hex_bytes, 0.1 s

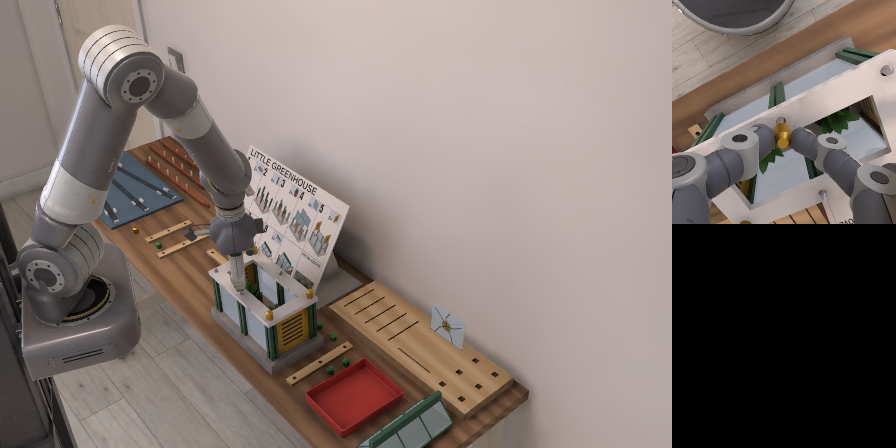R -242 1009 1263, -1 100 4, -16 -4 99, 10, tips 0 -19 175, 30 106 171, 0 14 178, -30 98 176. Camera 2026, -1 57 82, 100 2 0

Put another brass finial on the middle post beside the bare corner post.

8007FA80A800800800FFF800800800800800800800800800800800800
